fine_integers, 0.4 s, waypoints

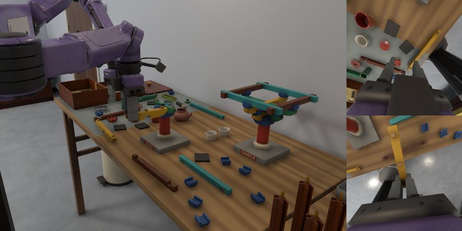R 439 -200 1007, 0 0 -100, 28 -96 0, 15. L 402 199 936, 0 0 -100, -76 -65 0, 49. Base. Camera 412 -978 1304, 17 92 -36, 98 -19 0
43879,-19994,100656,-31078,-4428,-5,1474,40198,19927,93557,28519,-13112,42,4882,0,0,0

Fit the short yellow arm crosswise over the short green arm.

43946,-20088,100602,-31070,-4432,3,777,40017,20037,92460,28521,-13113,16,4882,4,0,-1
